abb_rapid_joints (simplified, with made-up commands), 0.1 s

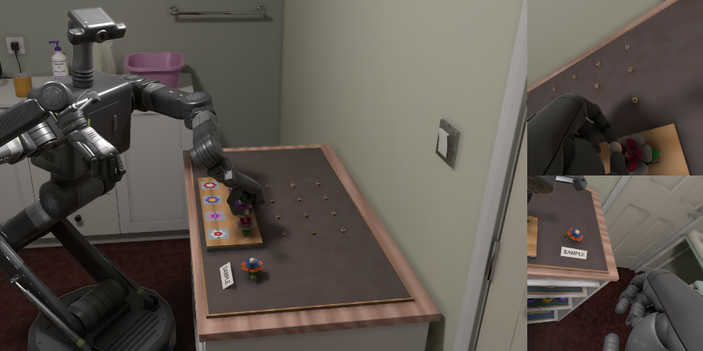R joints 136 81 -91 123 -90 90 -138, 400 -342 260, 0 0 -100, 100 0 0, 14, tips 17 27 106, 18 67 108, 6 43 74, -10 40 66, -21 39 60. L joints 102 -14 -96 44 -117 101 -72, 618 -43 84, 0 0 -100, -59 -81 0, 3, tips 18 -33 106, 18 -58 108, 7 -45 63, -10 -42 56, -22 -42 51. Torso joints 204. Base. Camera 1296 -1310 893, -40 81 -43, 89 45 2
T_ROB_R: MoveAbsJ [135.9,80.7,-90.8,122.9,-89.5,90.2,-137.8], v10, fine, tool0;
T_ROB_R: g_MoveTo 13.8;
T_ROB_R: Set_thumb [16.9,26.6,105.9];
T_ROB_R: Set_index [17.6,67.2,107.7];
T_ROB_R: Set_middle [5.7,43.4,74.3];
T_ROB_R: Set_ring [-9.7,40.5,65.6];
T_ROB_R: Set_little [-21.4,38.7,59.5];
T_ROB_L: MoveAbsJ [101.8,-13.6,-96.3,43.8,-117.0,100.6,-71.7], v10, fine, tool0;
T_ROB_L: g_MoveTo 3.2;
T_ROB_L: Set_thumb [18.0,-33.3,106.2];
T_ROB_L: Set_index [18.3,-58.3,107.8];
T_ROB_L: Set_middle [6.8,-44.7,62.7];
T_ROB_L: Set_ring [-10.0,-42.3,56.0];
T_ROB_L: Set_little [-22.0,-42.0,50.7];
Set_torso [204.4];
Set_base [0.0,0.0,0.0];

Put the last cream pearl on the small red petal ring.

T_ROB_R: g_MoveTo 13.6;
T_ROB_R: Set_middle [5.7,43.5,74.5];
T_ROB_R: Set_ring [-9.8,40.5,65.7];
T_ROB_R: Set_little [-21.2,38.8,60.1];
T_ROB_L: MoveAbsJ [101.3,-13.6,-96.5,44.0,-117.1,100.2,-71.2], v50, fine, tool0;
T_ROB_L: g_MoveTo 0.0;
T_ROB_L: Set_thumb [17.8,-38.0,103.7];
T_ROB_L: Set_index [19.4,-51.6,104.6];
T_ROB_L: Set_middle [6.8,-44.7,62.6];
T_ROB_L: Set_ring [-10.4,-41.8,56.7];
T_ROB_L: Set_little [-21.6,-42.1,50.5];
Set_base [0.1,-0.1,0.0];
